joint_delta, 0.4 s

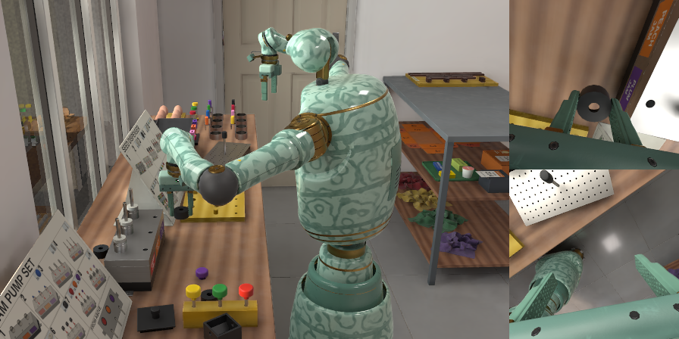R joints 133 80 -96 110 161 -145 89, 404 -429 253, 0 0 -100, 0 -100 0, 110. L joints 84 69 -73 120 -133 114 125, 431 319 84, 0 0 -100, 92 39 0, 41. Torso joints 251. Base. Camera -251 1640 807, 30 -88 -37, -95 -33 0

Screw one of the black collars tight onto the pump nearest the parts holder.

L583468518406484613538490 B500500500
